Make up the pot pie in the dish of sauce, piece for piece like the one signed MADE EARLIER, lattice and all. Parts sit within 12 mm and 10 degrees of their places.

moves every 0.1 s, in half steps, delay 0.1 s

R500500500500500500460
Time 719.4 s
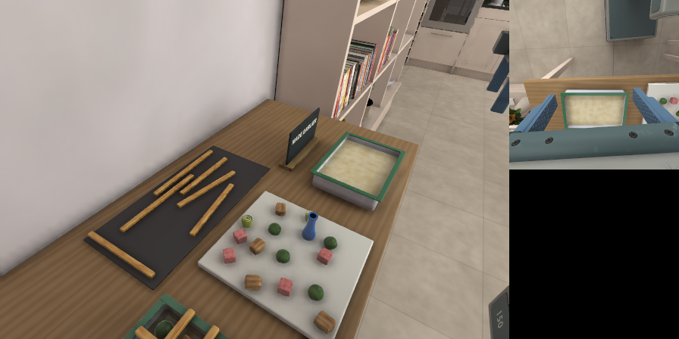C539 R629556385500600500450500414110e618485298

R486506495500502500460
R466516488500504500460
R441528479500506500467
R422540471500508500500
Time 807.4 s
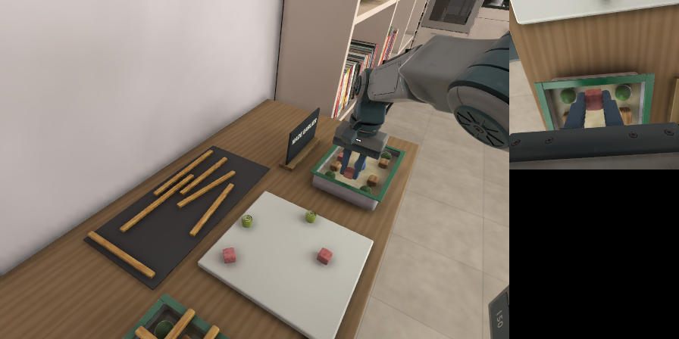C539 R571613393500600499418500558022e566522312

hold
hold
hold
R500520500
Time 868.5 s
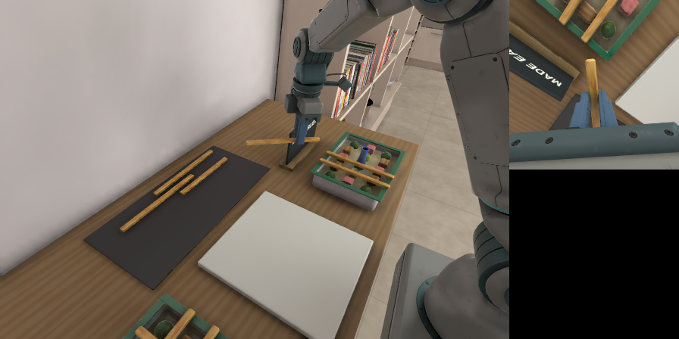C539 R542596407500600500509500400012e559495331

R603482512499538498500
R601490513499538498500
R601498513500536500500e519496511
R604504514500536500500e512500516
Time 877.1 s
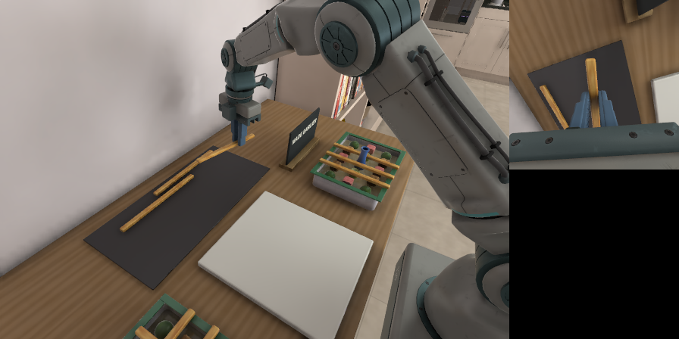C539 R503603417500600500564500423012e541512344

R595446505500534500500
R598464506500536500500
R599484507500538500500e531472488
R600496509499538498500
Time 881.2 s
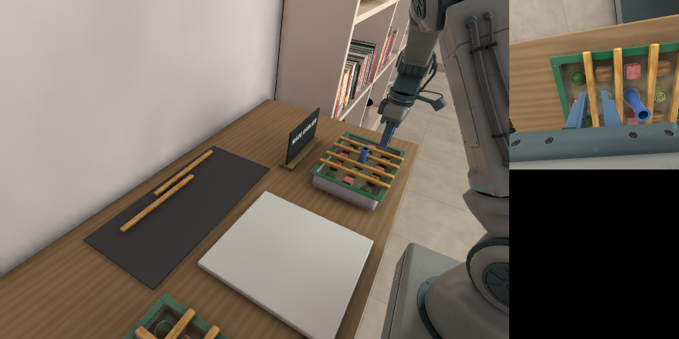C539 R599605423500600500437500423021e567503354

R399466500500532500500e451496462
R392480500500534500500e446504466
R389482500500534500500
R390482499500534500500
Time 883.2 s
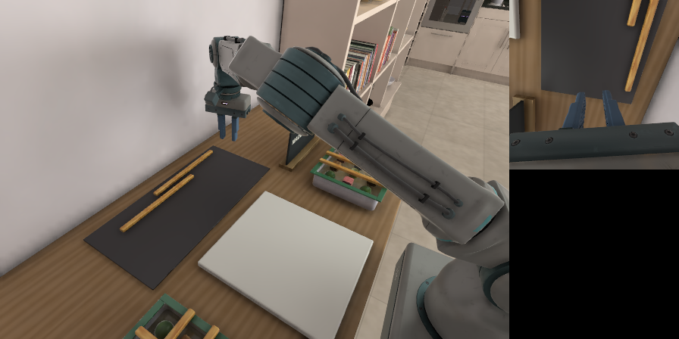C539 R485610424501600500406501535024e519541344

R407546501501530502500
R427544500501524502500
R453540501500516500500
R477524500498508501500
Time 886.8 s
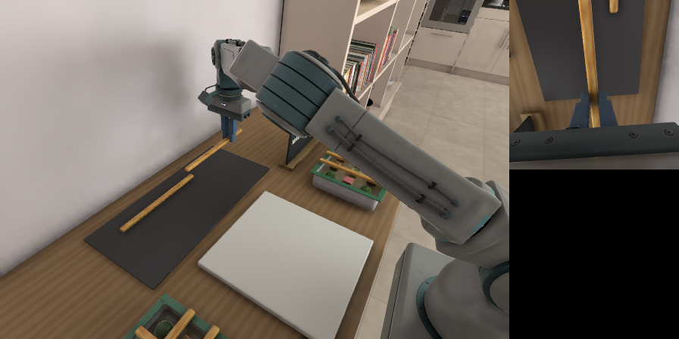C539 R496607426499600500416499554012e521536342

R600454506500502497500
R600452506
R602454508499502498500
R602464508
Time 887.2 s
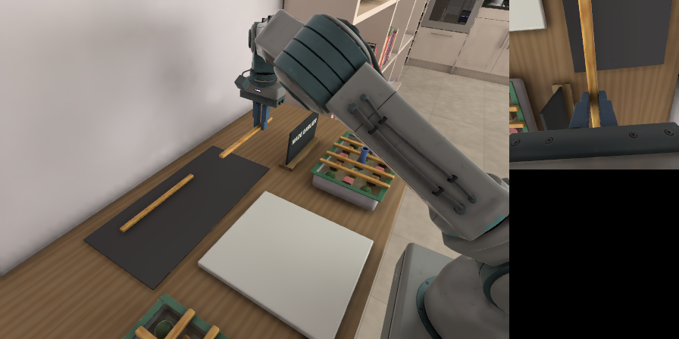C539 R518597427500600500416500555012e527525340

R606474507500502500500e528466504
R610484506500502500500
R610494506
R609502507499502498500
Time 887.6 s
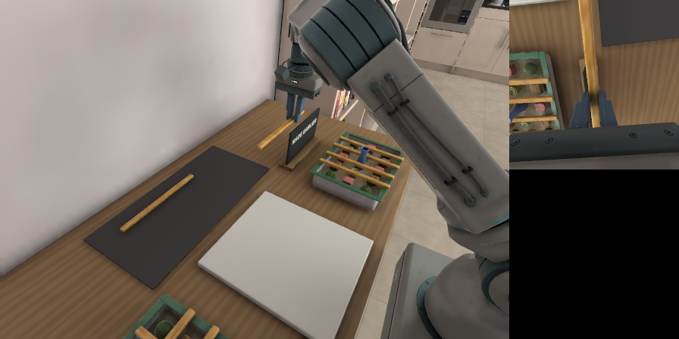C539 R541594428499600500417500556012e534518342

R610508509
R609514507500502500500e528492526
R609520507502502499500
R608522506
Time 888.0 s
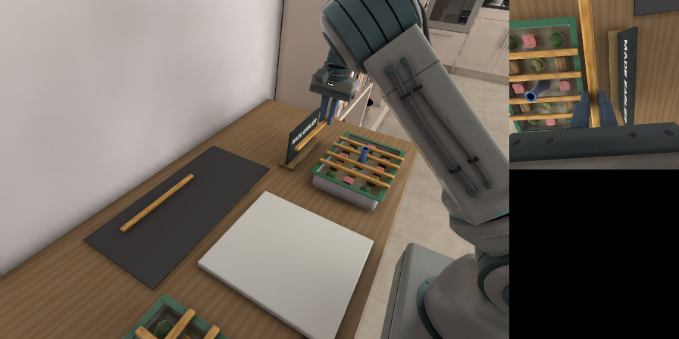C539 R564597429500600500418500557012e541515348

R606522507500502500500
R602530508
R590540506499502498500e527512542
R557548502e511520534
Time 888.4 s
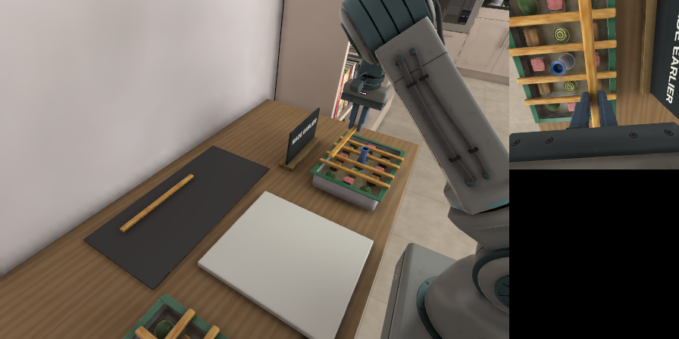C539 R586603430500600500418500558012e548516356

R523550500e500522523
R504534499
hold
hold
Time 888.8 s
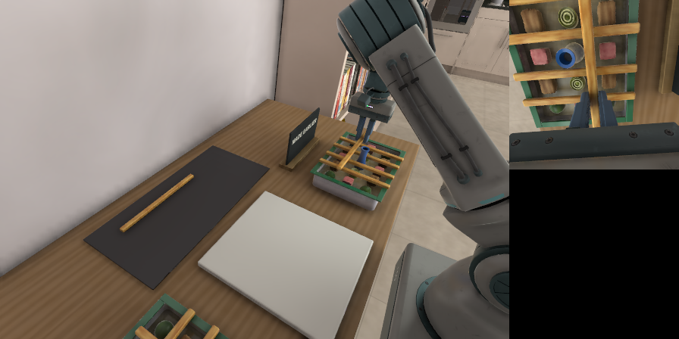C539 R589610430500600500419500558012e548519360

hold
R498510501
R500520500500498500500
R500522500
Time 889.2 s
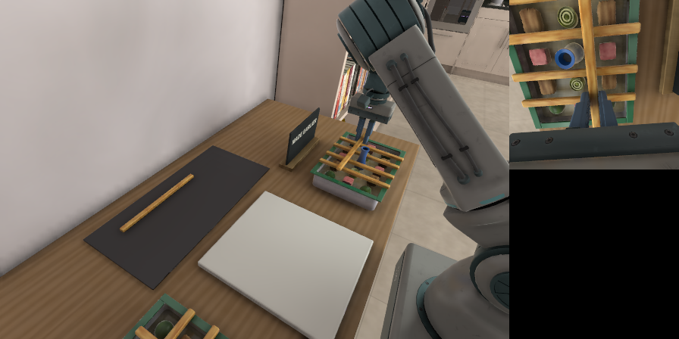C539 R589613430500600500418501557012e548519360

R500516500
R500510500
R500504500501500502507
hold
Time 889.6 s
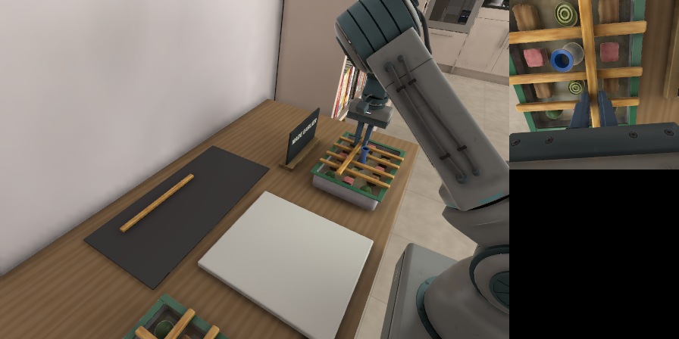C539 R589615430500600500418500557019e548520361

hold
hold
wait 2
R500476500
R496452498
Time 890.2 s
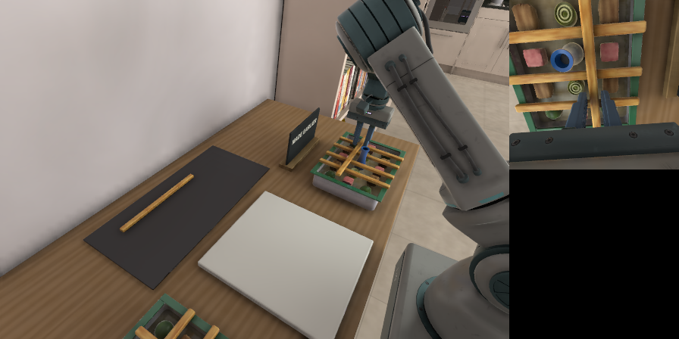C539 R589613430500600500418500557019e549519360

R473438488
R446440476500500500505e475474448
R422454467
R407472461
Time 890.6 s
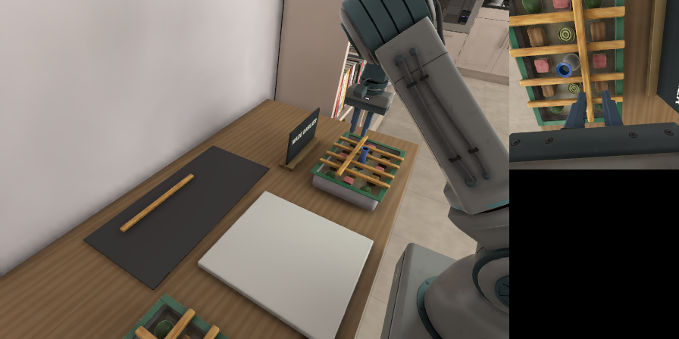C539 R579601426500600501418499557024e545513350

R401480457499498498500
R400482456
R400482456e467494434
R401482457e470498438
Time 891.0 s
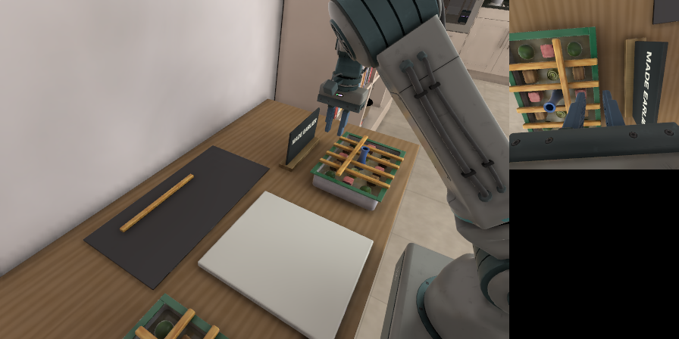C539 R558597417501600500418500557024e538511336

R400484458e472500441
R400488458500498500500e475502444
R401498457e474508450
R401510457e472514454
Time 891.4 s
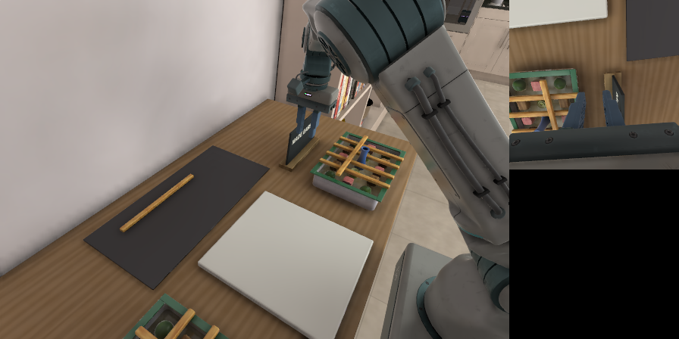C539 R536595408501600500417501556024e532512324

R401520457e471518459
R401526457500498503500e471522462
R403528459
R403528459
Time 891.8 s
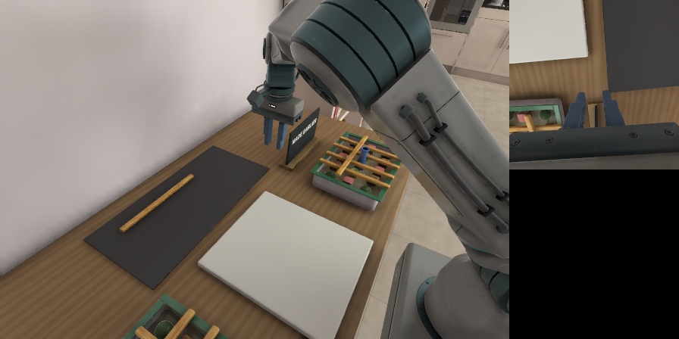C539 R515600399500600500417500555024e525516316

R401528457
R404528458500498500500
R404528458e470538475
R404528458e469542476
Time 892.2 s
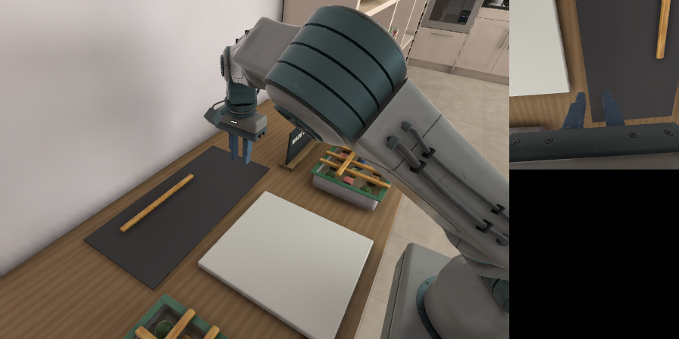C539 R494605391500600500416500555024e519523310

R403528456
R403528459
R404528460
R404528458498498501500
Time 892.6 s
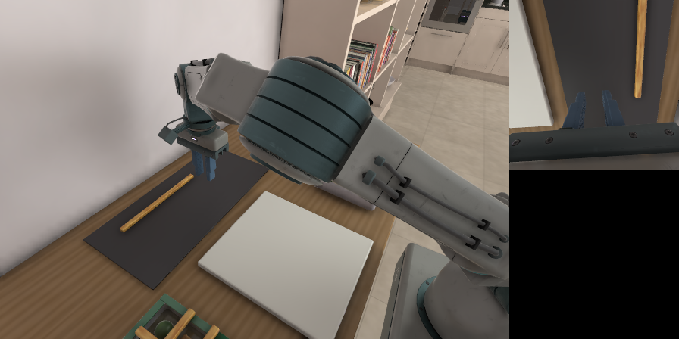C539 R474611382501600500416500555024e514532307

R403528456
R404528458e474554500
R406528459
R411528463501498502500
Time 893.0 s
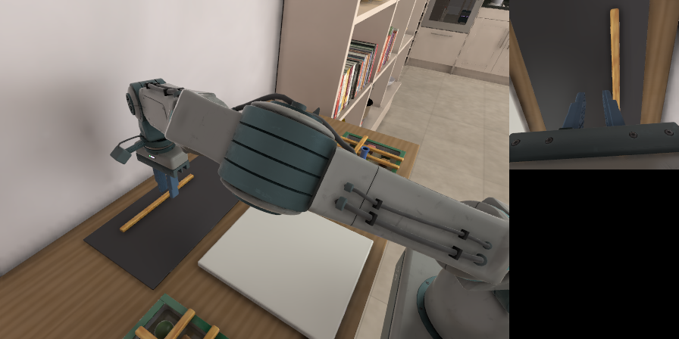C539 R453617373501600500416501554024e509543307

R431532472
R454534480
R477522490
R493506498
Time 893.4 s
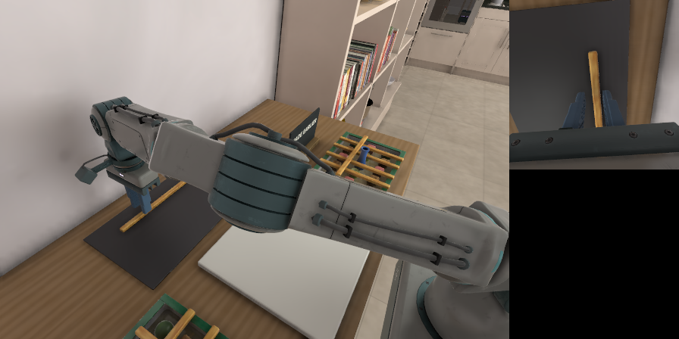C539 R442624368500600500415500553024e506551310

hold
hold
R501514502
R501526504500502500497
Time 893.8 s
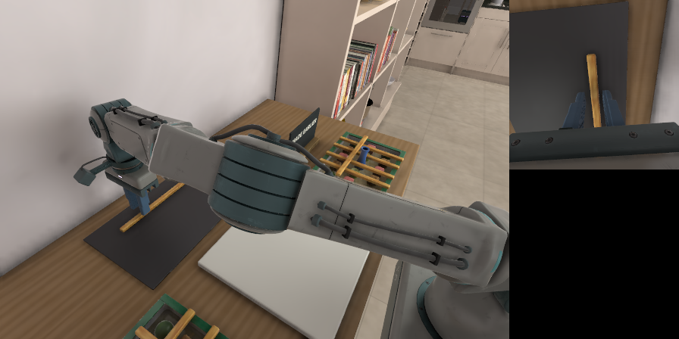C539 R442624368500600500415500553024e506551310

R501528504
R500520500
R502510499
hold
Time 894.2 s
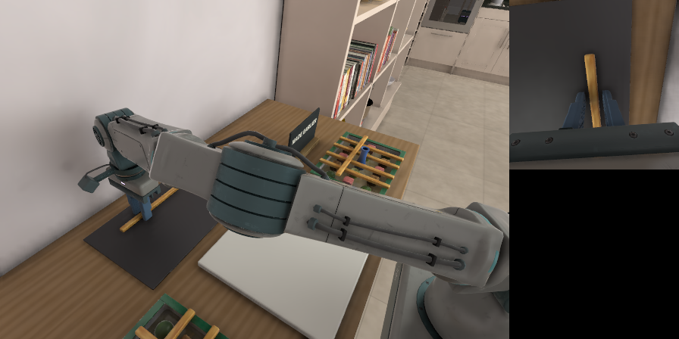C539 R442629369500600500416500554024e505553310

R500502500
R500500500499500498497
hold
R500500500500500500497
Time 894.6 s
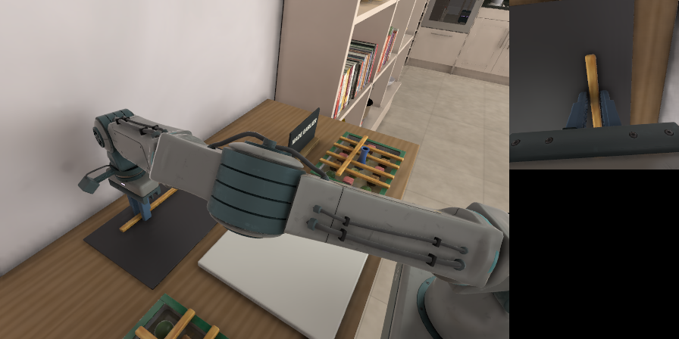C539 R442629369501600500416501554018e505554311

hold
R500500500500500500497
hold
R500500500500500500497
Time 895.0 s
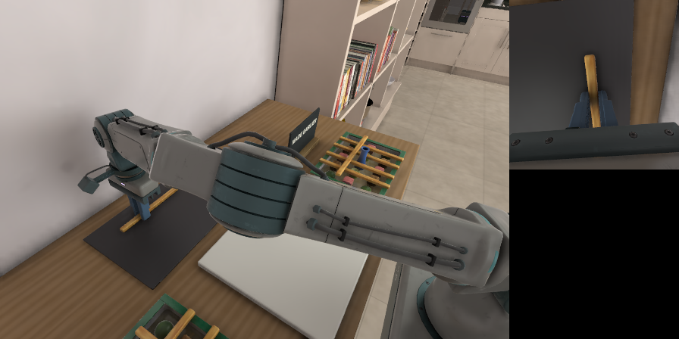C539 R442629369500600500416500554012e505553310

hold
hold
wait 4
R503476500
R510452503e507476492
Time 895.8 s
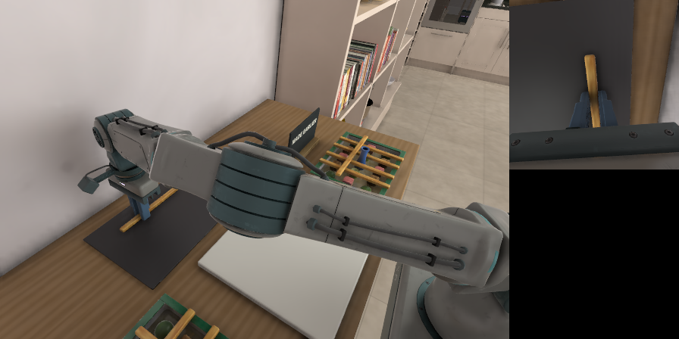C539 R442629369500600500416500554012e506552310

R535436509e513456480
R562438515
R582442518
R594450521
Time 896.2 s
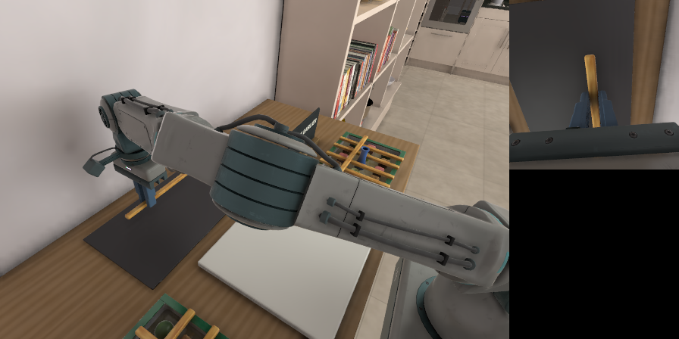C539 R451616371500600500416500554012e509541305

R597454521500502500500
R598454523e533440480
R598454523e532446483
R600456522
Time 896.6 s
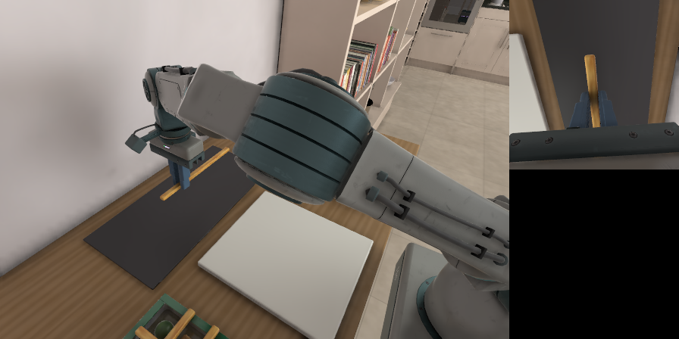C539 R472606375499600500416499555012e516527301

R598456523
R599456524500502497500
R601460523
R601466523e536458500
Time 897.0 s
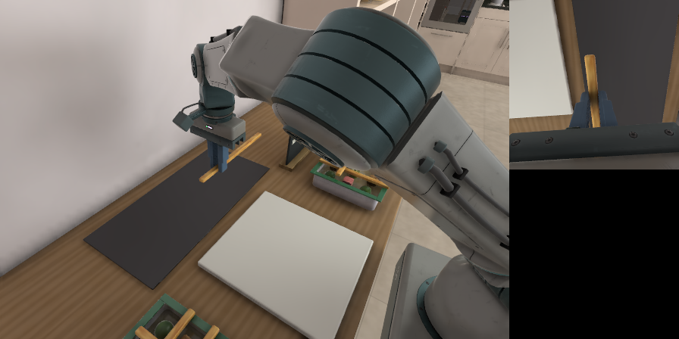C539 R493597379500600500417500555012e525515300

R604478524500502500500e534464504
R605492525e531468511
R607500524e529470515
R607504524
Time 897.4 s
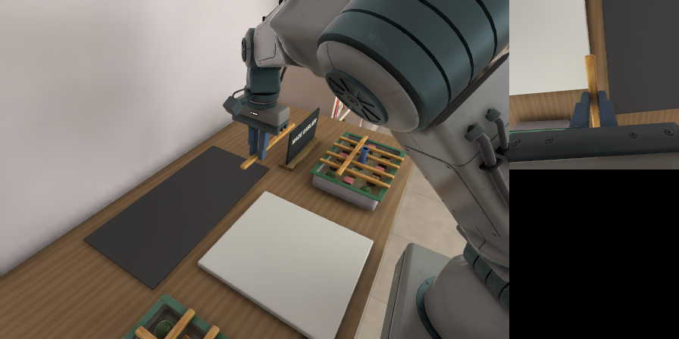C539 R515594384499600500417500556012e532508302

R607508524
R609512524502502499500
R607512524
R605512522
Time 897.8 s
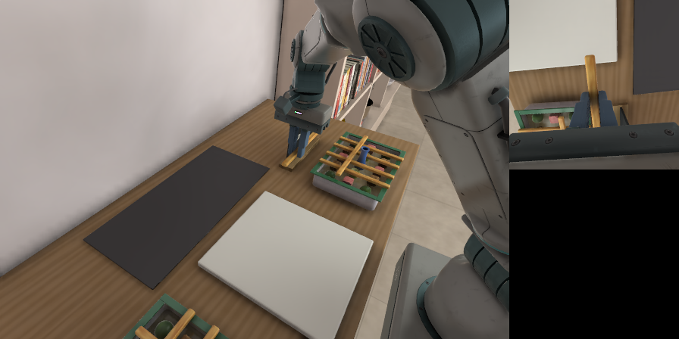C539 R538596389499600500418499557012e539502309

R607512524499502498500e521490544
R608514526e519492548
R607514524e525492552
R605514522e529492554
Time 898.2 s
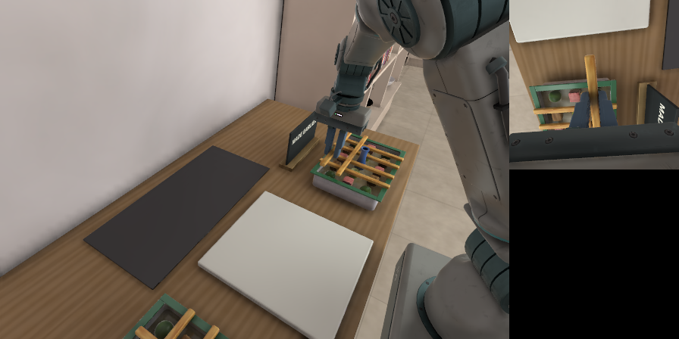C539 R561599394500600500418500557012e544500319

R601522523
R589532520502502499500
R557544512
R525548503
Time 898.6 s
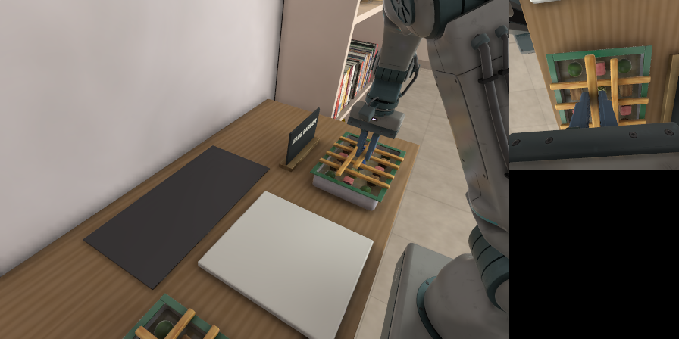C539 R581604398500600500419500558012e549500331

R506532501499500498500
hold
hold
R499500498
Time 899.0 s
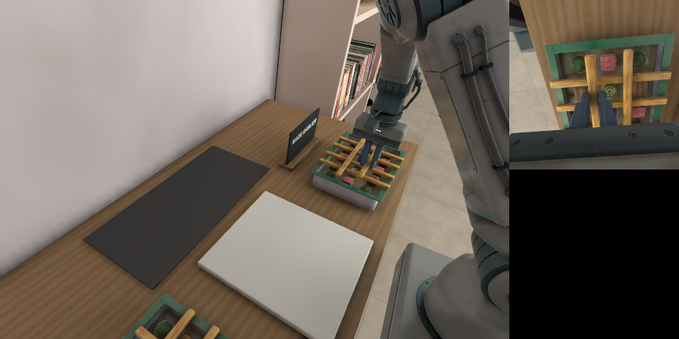C539 R583610398500600500419500558012e549502334

R500502500
R500512500
R500522497500498500500
R500524497
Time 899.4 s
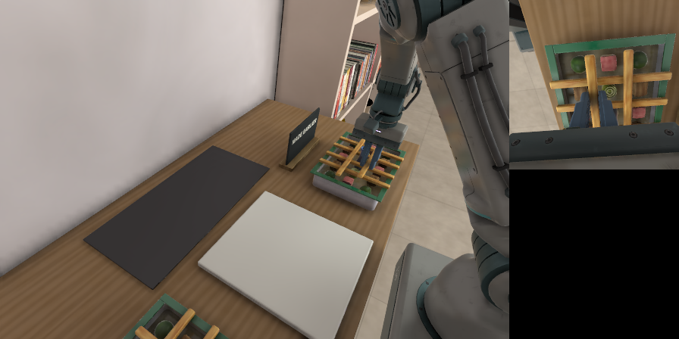C539 R583612398500600500418500558012e548502335

R499518498
R500510500
R500504500501500502507
hold
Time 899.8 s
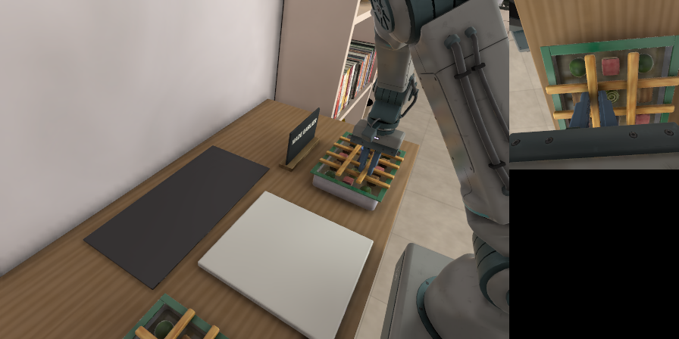C539 R582615398500600500418500557016e548503337

R500500500500500500500
hold
hold
hold
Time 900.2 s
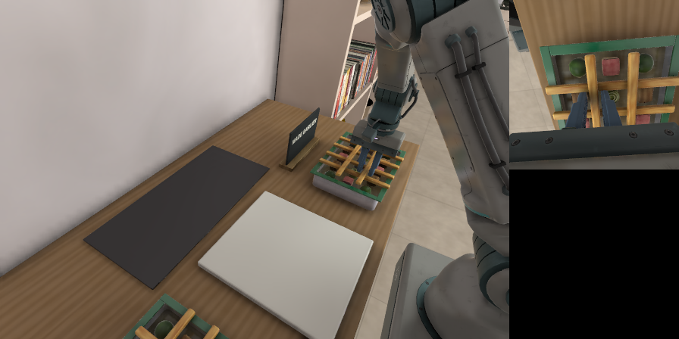C539 R582615398500600500418500557019e548503337

R500478500
R500456500e502486473
R502434499e506480462
R499422498500500500540
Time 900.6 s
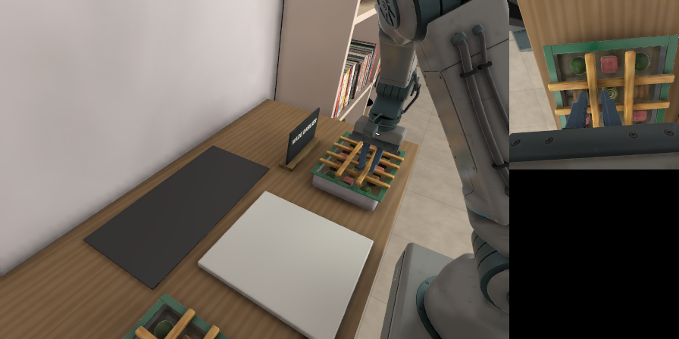C539 R583609398500600500418500557019e549500332

R499410498500500500540
R502406496500500500533
R502408496e516480455
R500414497
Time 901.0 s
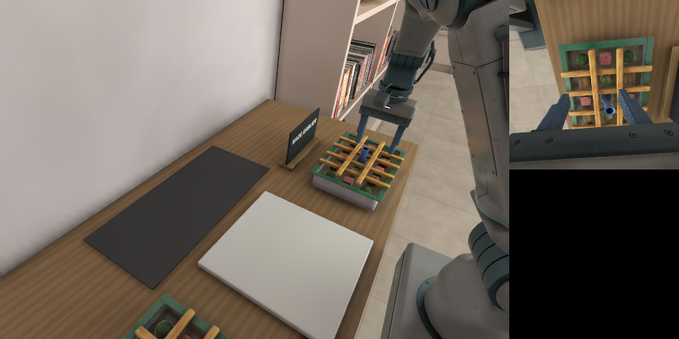C539 R583590397500600500418499557070e554495321

R499430498
R500446497
R500472500
R500490500
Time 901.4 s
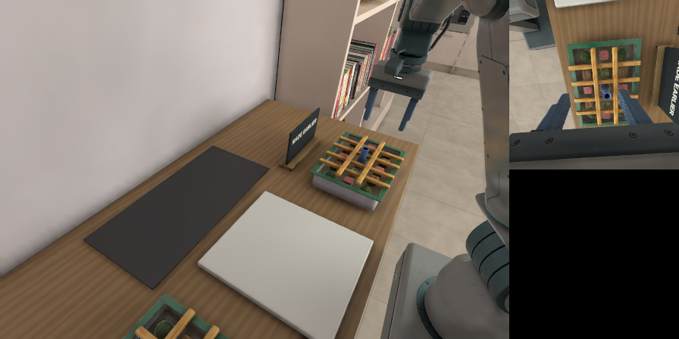C539 R583576397500600500418499557070e556493316

hold
R500500500
hold
hold
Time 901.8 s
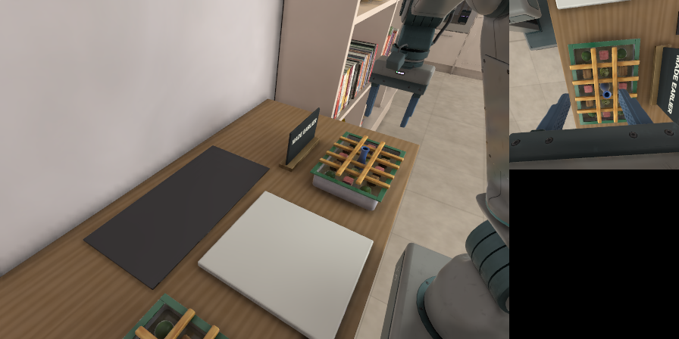C539 R583576397500600500418500557070e556493316

hold
hold
hold
hold
